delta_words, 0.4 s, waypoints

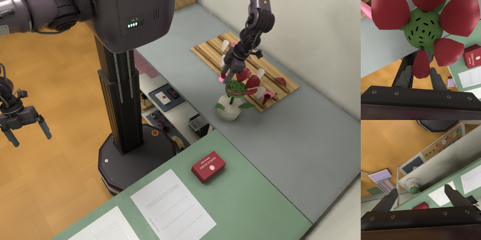R -472 862 509, 25 91 -34, 96 -19 20, 110. L 259 808 832, -25 97 -3, 9 0 -100, 43. Base. Camera 1822, 6 81 59, 100 -8 0

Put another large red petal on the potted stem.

R right 0 L left 1 down 4 away 1 tipaway 1 close 4 B500500500
